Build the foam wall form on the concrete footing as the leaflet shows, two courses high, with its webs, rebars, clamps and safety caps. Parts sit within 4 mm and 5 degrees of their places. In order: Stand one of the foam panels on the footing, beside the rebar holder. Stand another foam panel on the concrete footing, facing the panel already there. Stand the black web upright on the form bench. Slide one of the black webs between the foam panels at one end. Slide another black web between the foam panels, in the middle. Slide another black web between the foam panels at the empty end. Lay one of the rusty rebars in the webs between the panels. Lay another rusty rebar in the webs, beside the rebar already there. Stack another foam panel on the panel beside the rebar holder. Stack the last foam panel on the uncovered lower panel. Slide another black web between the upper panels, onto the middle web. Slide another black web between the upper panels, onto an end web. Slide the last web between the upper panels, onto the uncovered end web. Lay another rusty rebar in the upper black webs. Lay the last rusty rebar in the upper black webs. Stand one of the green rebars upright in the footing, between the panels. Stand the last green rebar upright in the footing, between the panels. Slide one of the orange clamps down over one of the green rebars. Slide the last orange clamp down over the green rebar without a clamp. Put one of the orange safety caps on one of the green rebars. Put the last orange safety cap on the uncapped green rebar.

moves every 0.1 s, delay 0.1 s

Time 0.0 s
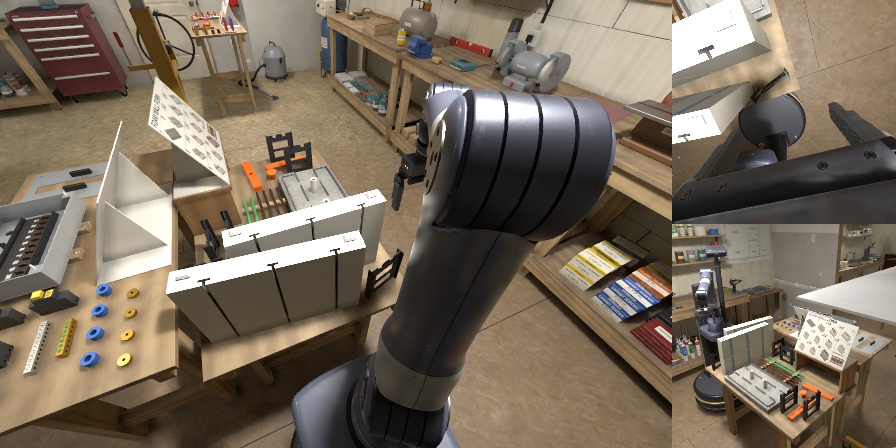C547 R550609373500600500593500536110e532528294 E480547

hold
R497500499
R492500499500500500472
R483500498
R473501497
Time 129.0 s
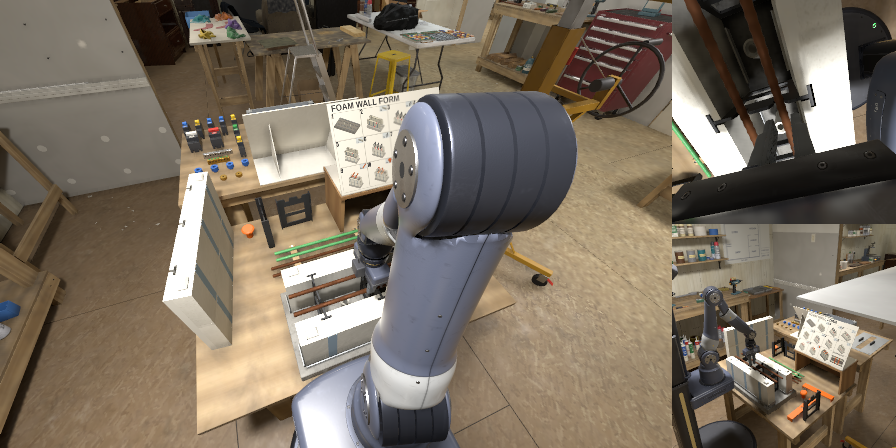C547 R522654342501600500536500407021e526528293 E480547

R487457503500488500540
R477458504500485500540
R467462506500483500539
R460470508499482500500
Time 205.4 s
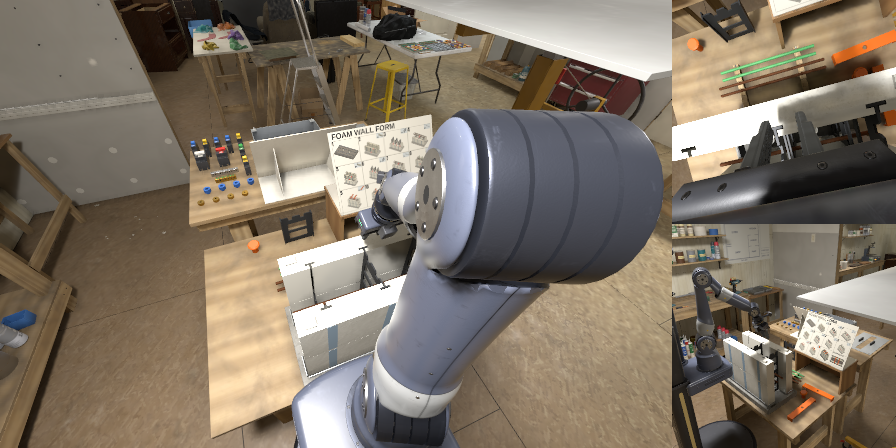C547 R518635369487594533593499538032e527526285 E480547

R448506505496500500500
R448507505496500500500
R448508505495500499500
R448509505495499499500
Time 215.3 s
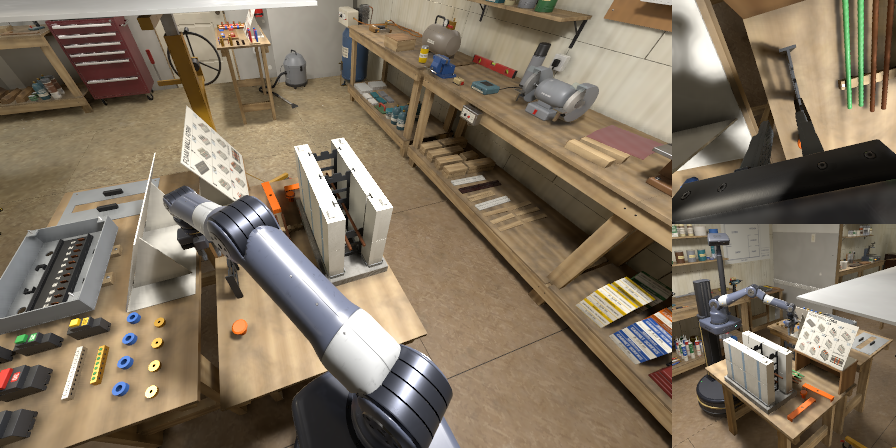C547 R401675379500600500592500538032e462585329 E480547

hold
hold
R502501502
R504503505
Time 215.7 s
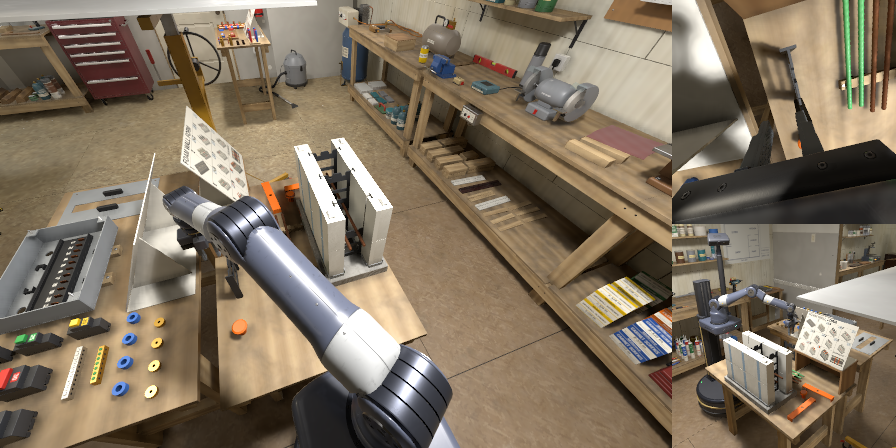C547 R401676380500600500592500538032e462586329 E480547

R506507509500501500500
R508510513500502500500
R508512515500502500500
R508511514500502500500
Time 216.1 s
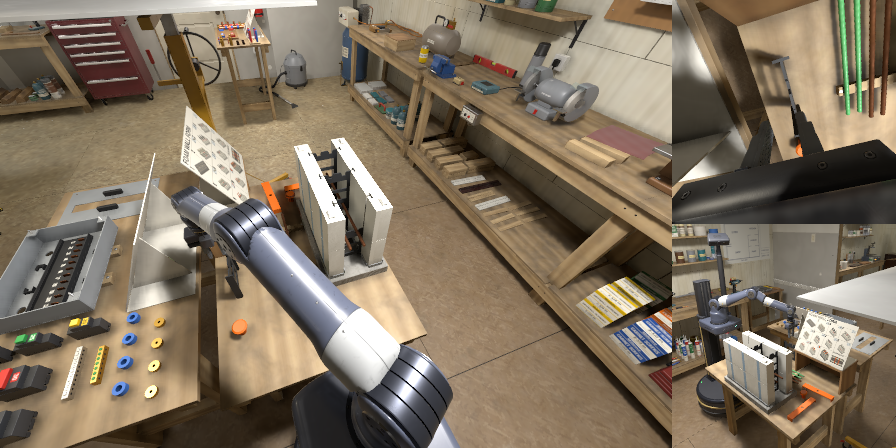C547 R404680384500600500593500536032e463589332 E480547

R507508511
R505504507
hold
R501500500
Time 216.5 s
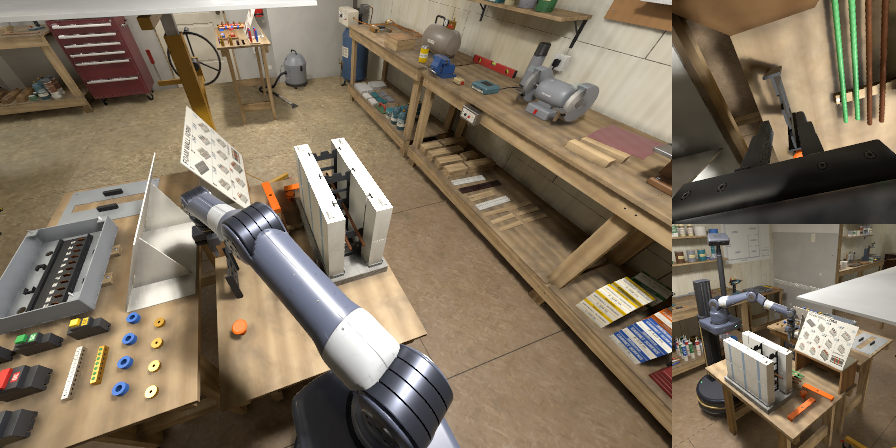C547 R406683389500600500594500535032e464594334 E480547

hold
hold
R501501499
R502503499
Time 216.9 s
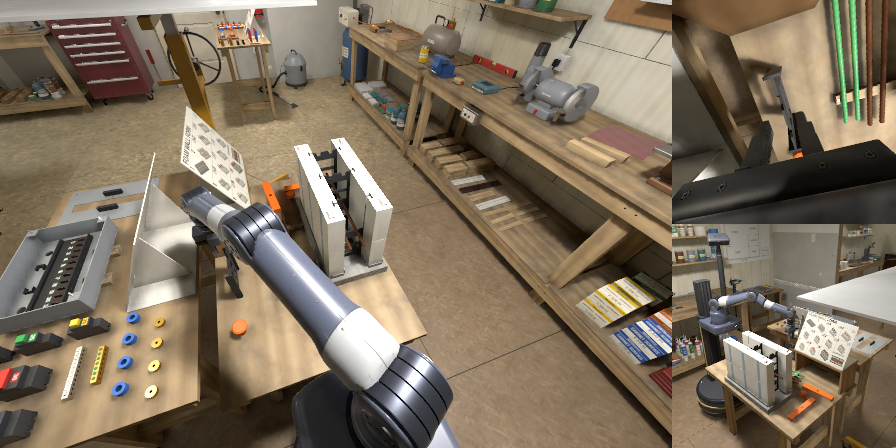C547 R405684388500600500594500535032e464595335 E480547

R502507497
R502510496
R502514494
R502517494501500501500
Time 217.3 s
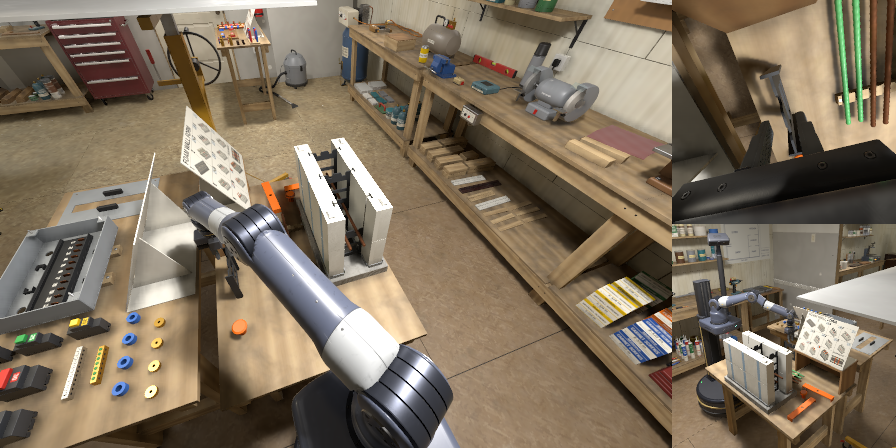C547 R406688387500600500594500535032e463595335 E480547

R501519496
R501520498
R501518499
R501512499
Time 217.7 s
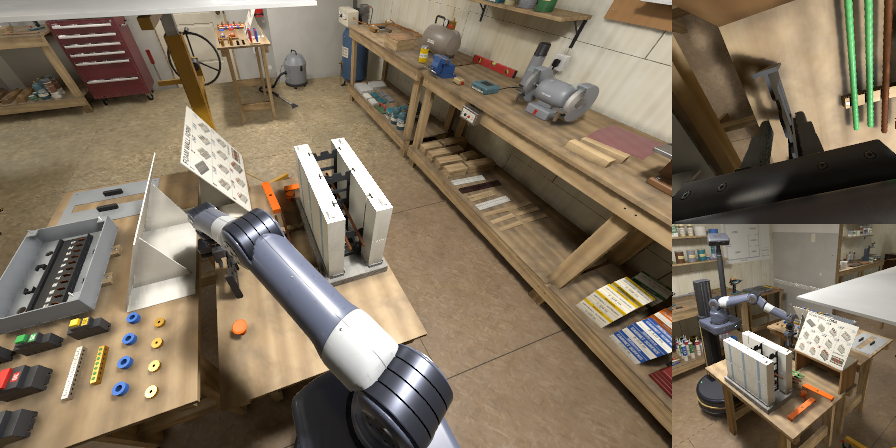C547 R406697386500600500594500535032e462600335 E480547

R501507499
R501504500500500500468
hold
R501500499
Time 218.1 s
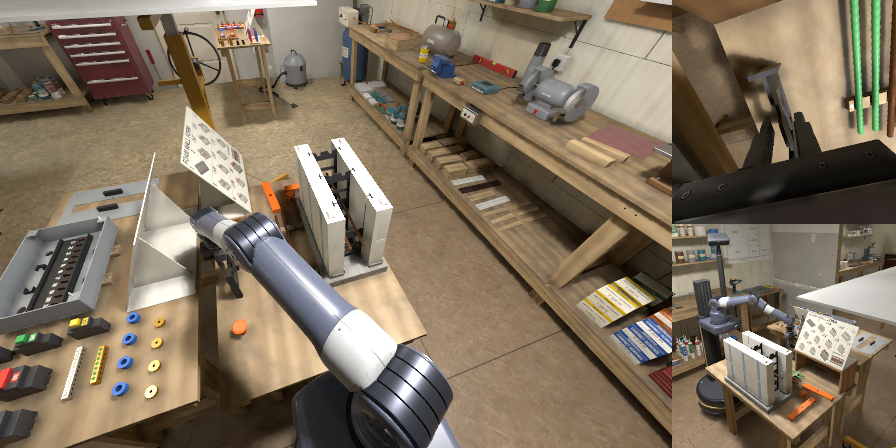C547 R406700386500600500594500535019e462602335 E480547

hold
hold
R501499500
hold
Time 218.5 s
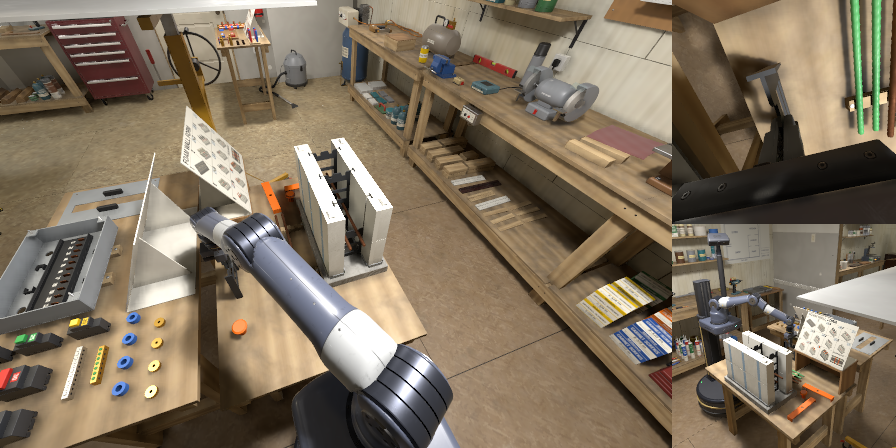C547 R406700386500600500594500535004e462602335 E480547

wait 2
R501492499
R501484499
R501476500500502500500
R502470500500504500500
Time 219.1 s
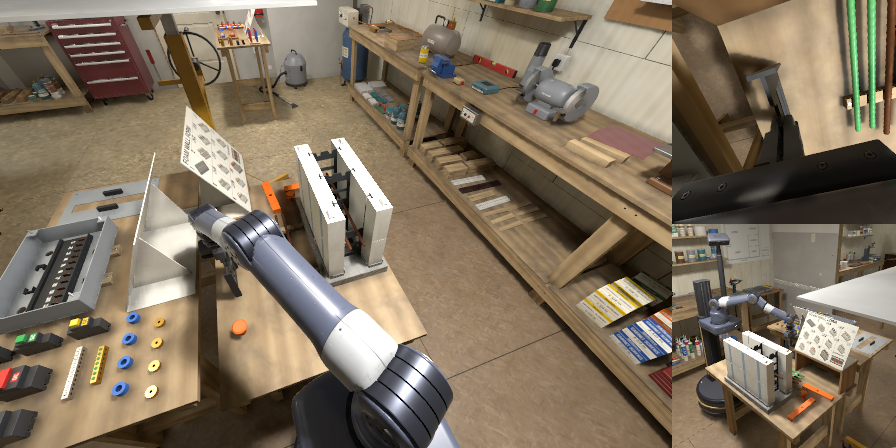C547 R406694386500600500594500534004e463598334 E480547

R504459500500507500500
R505452500500509500500
R507448501500511500500
R510448501500512500500
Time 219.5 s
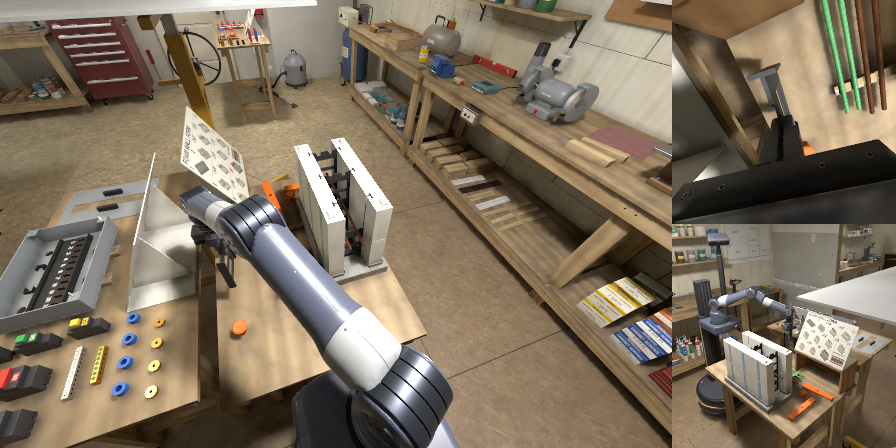C547 R408675386500600501598500521004e466585332 E480547

R513448502500513500500
R516450503500514500500
R519450504500515500500
R523452504499515500500
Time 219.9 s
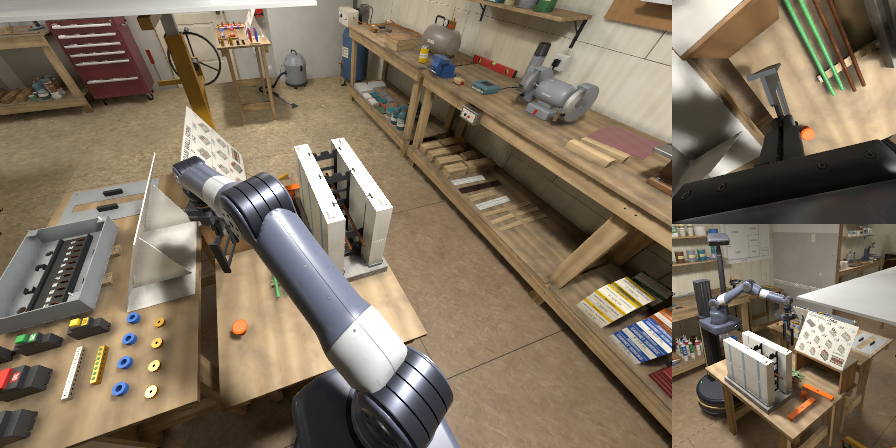C547 R414653388500600501600500500004e472571330 E480547

R526453506499515500500
R530455507500515500500
R533459507500516499500
R536460508500516500500
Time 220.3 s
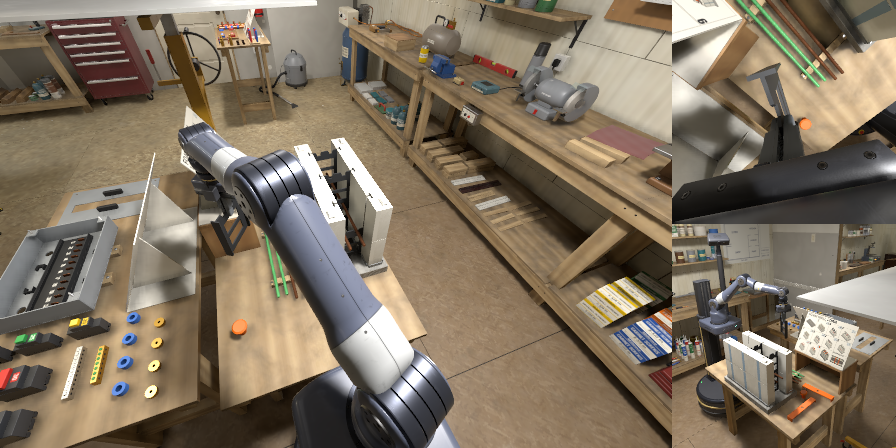C547 R426633391500600500597500476004e481560328 E480547

R539464509500516500500
R542467509500517500500
R544470509500517500500
R545473510500516500500
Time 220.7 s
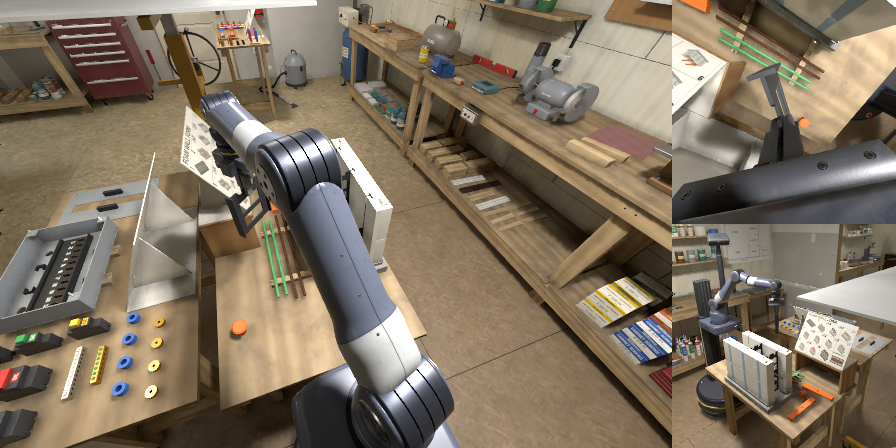C547 R444619396500600500588500452004e492551326 E480547

R547476510500516499500
R548479511500516499500
R549481511500516500500
R549483511500516500500
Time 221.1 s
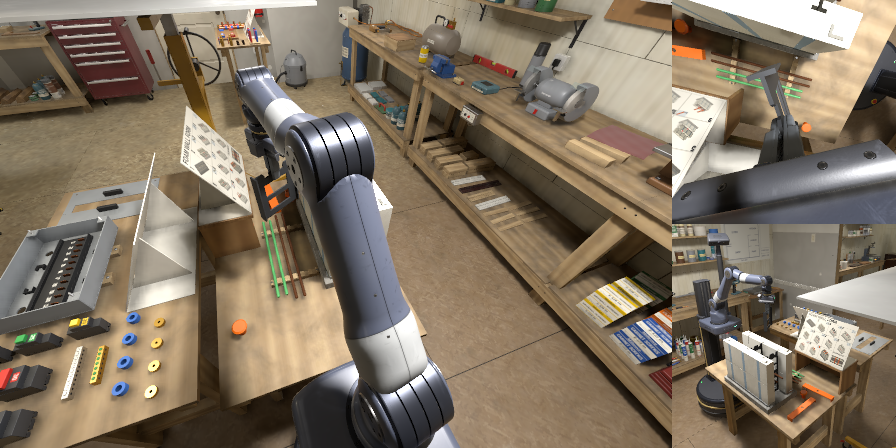C547 R464610401500600500574500432004e502546325 E480547

R550484511500515500500
R550485511500515500500
R550487511500515500500
R551488512500514499500
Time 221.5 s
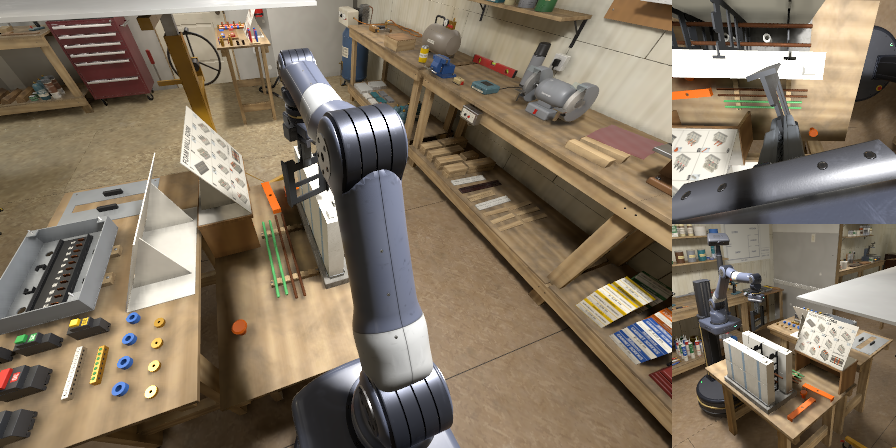C547 R486603407500600500556500417004e512544326 E480547

R551491512500513499500
R550496512500512500500
R544503510501510500500
R537509508501508499500
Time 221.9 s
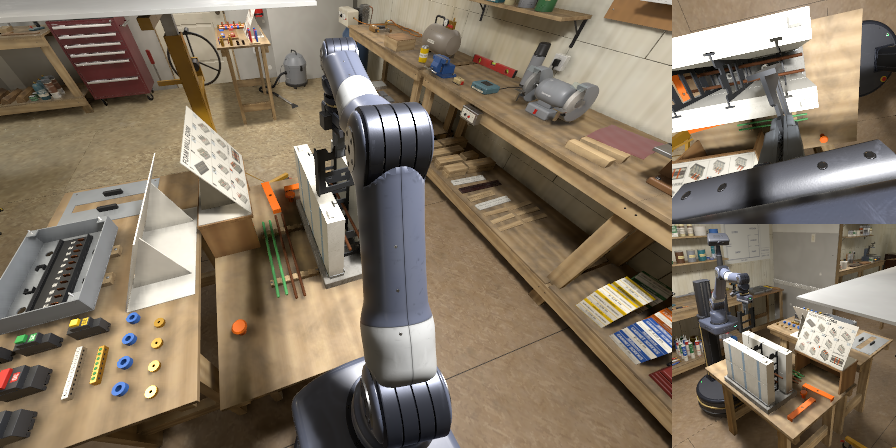C547 R507602412500600500540500408004e520544328 E480547

R526515505500507499500
R515520502500505500500
R506518501500503500500
R502512499
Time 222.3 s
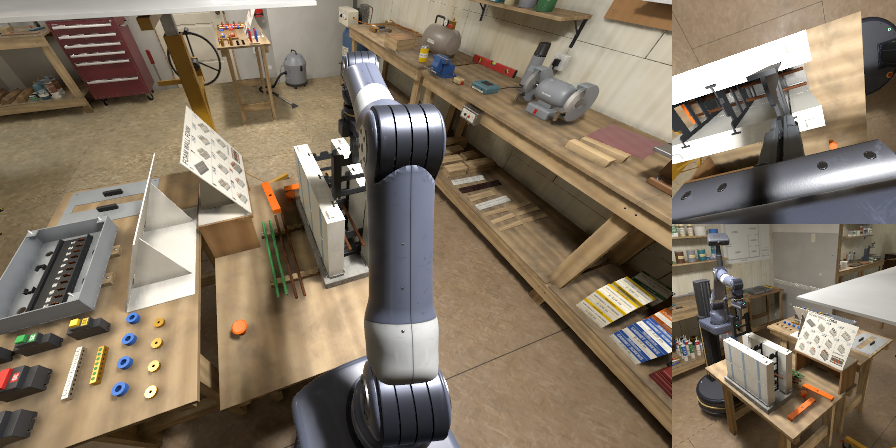C547 R514610414500600500532500405004e522545330 E480547

R501505499
R501500499
R500499499
hold
hold
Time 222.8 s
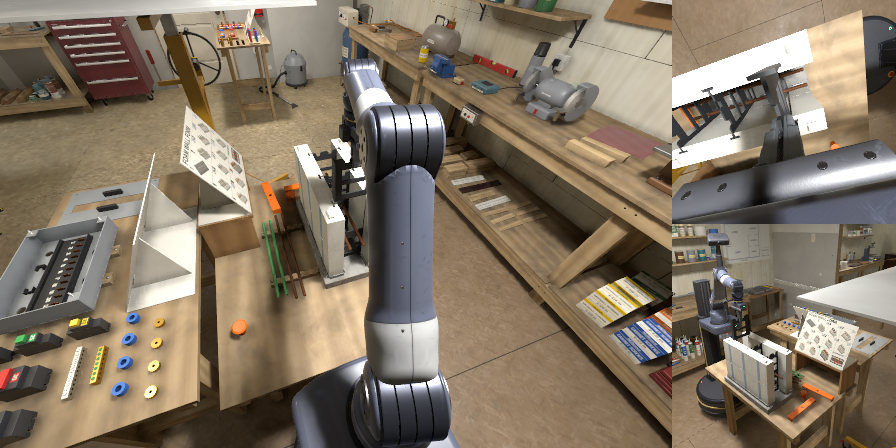C547 R514612414501600500532500405004e522545330 E480547

hold
hold
R500499499
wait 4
R500500498
R499502498501500500500
R498502498501499500500
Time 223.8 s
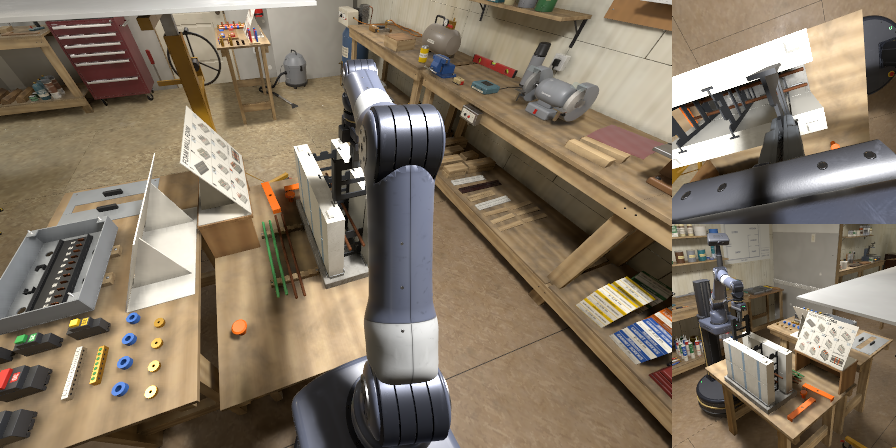C547 R514612414501600501532500405004e522545330 E480547

R498503498
R499504498
R500504499
R500504499
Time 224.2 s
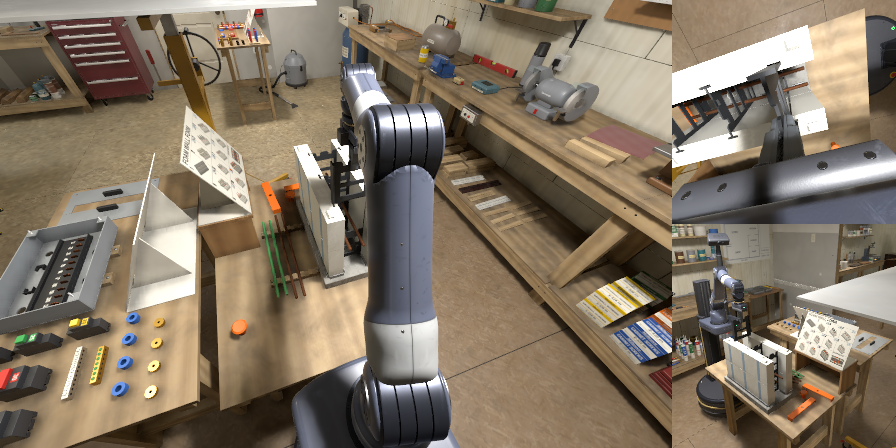C547 R513614414501600501533501406004e522545330 E480547

R500504499
R500504499
R501504499
R501504499
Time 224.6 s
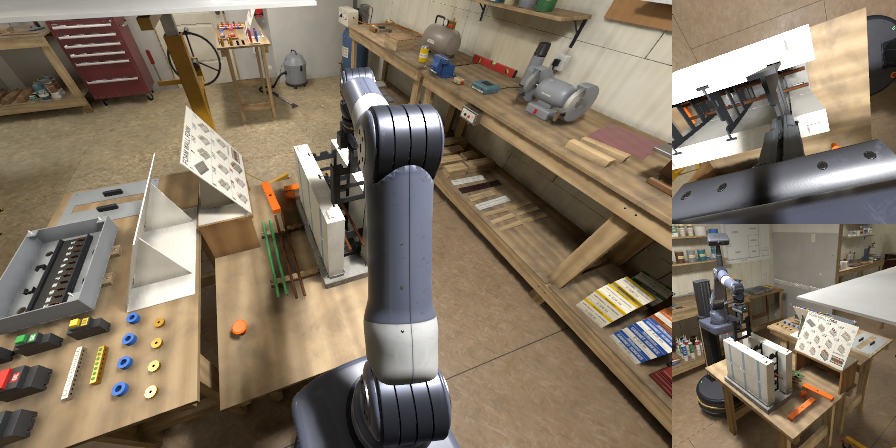C547 R513616414501600501533500406004e522545330 E480547

R501503499
R500502499
R500501498
hold
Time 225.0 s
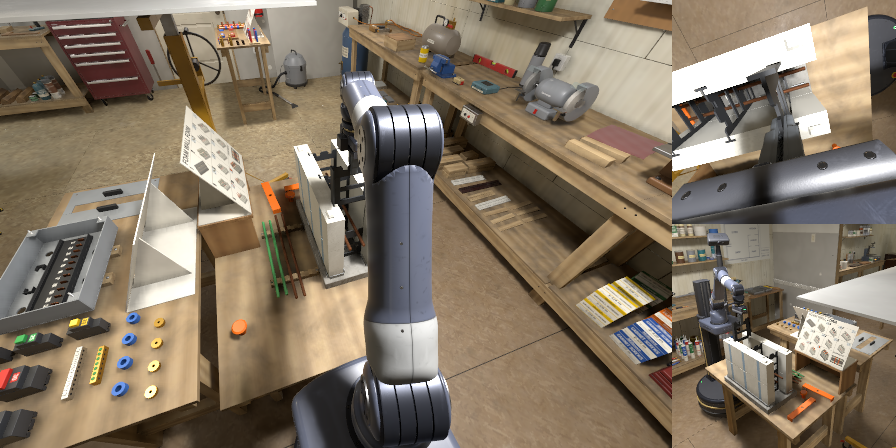C547 R513618414501600501533500406004e522545330 E480547

R501499499
hold
hold
R500501499
R500505499
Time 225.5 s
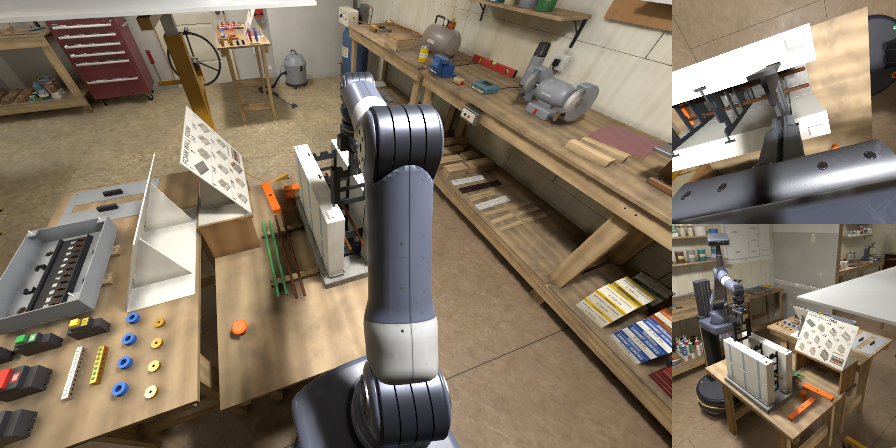C547 R513618414501600501533500406004e522545330 E480547

R500510499
R501514499
R501519499
R501524499
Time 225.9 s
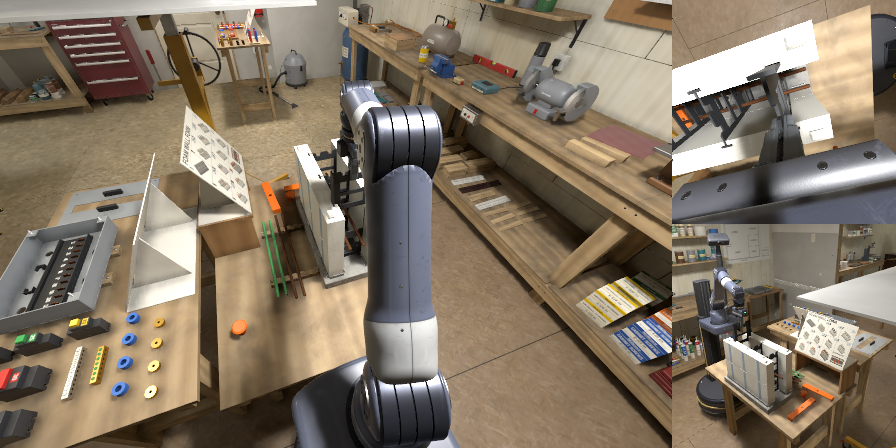C547 R513625414501600501533500406004e522546331 E480547

R500525499
R500525499
R500521499
R501516499
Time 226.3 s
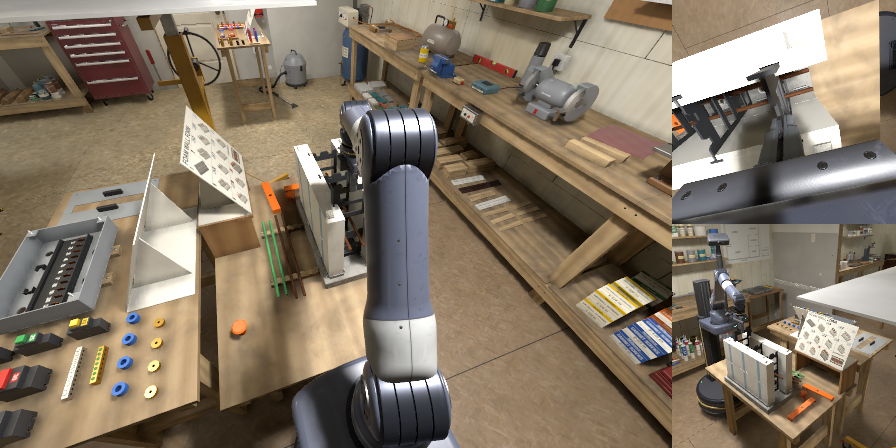C547 R513636414501600501533500406004e521548334 E480547

R501511499
R500506499
R500502499
hold
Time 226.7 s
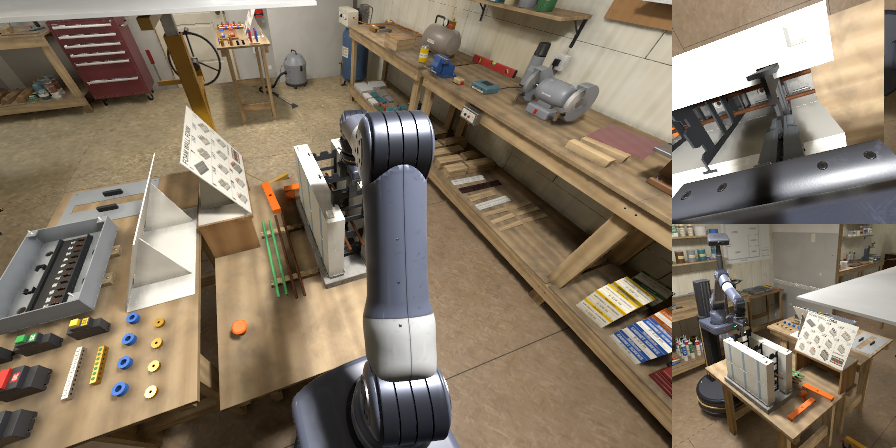C547 R513639414501600501533500406004e521549335 E480547

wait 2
R501500499
R501503499
R501508498
R501512498
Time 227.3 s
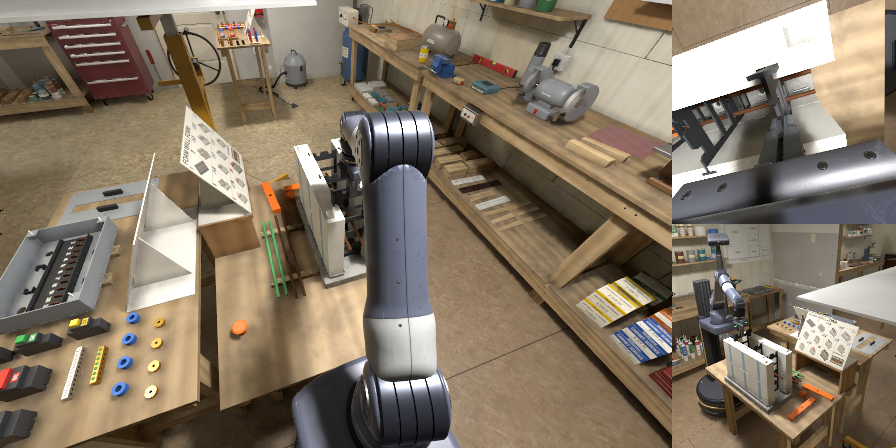C547 R513641414501600501533500406004e521550335 E480547

R501516499
R501518499
R501517498
R501513498
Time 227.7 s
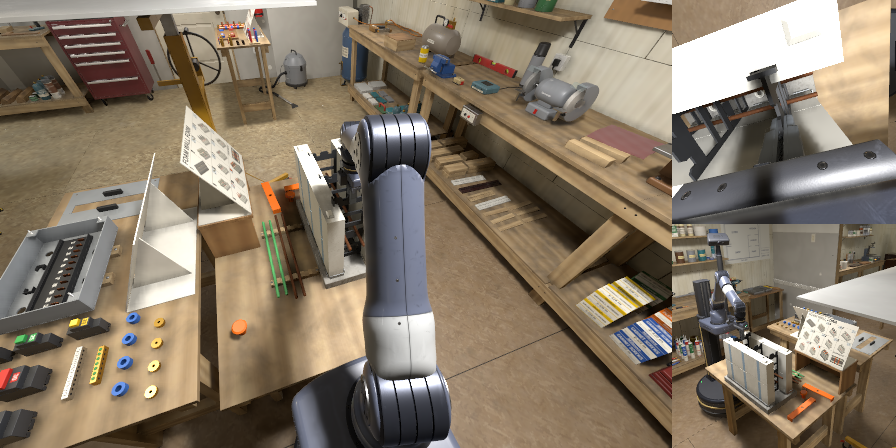C547 R514647414501600501533500406004e521552337 E480547

R501509499
R500505499
hold
R500500499500499500525
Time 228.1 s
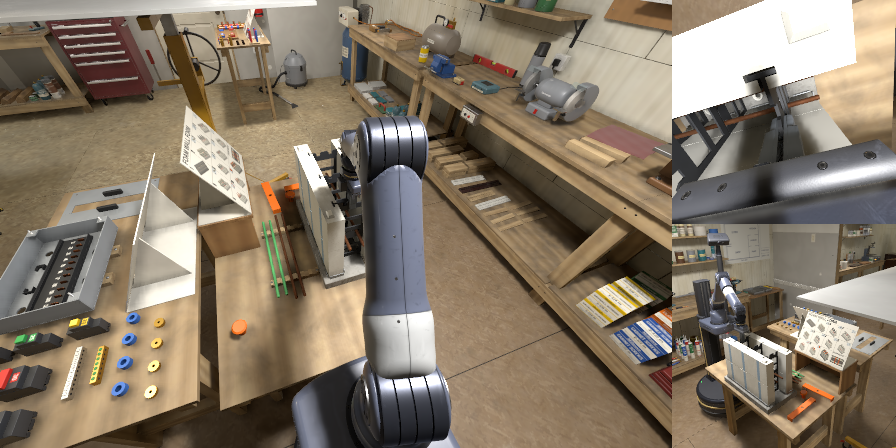C547 R514652413501600501533500406004e521553339 E480547

hold
hold
hold
hold
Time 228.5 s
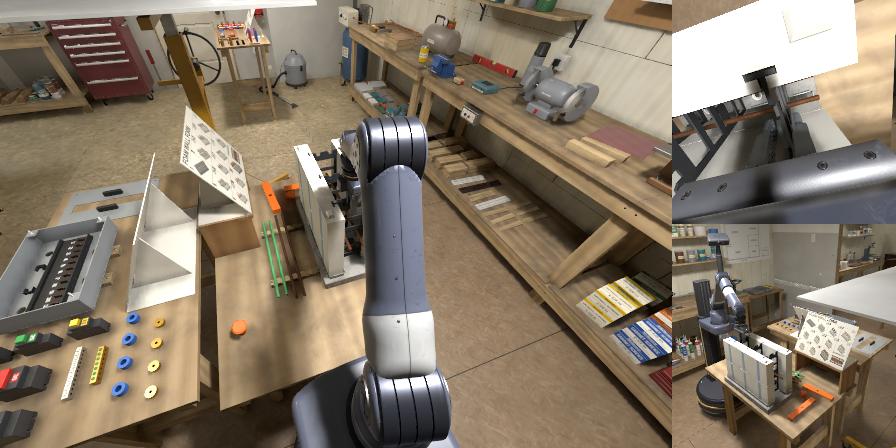C547 R514652413501600500534500406026e521553339 E480547

hold
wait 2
R501492499
R501485499
R500476499
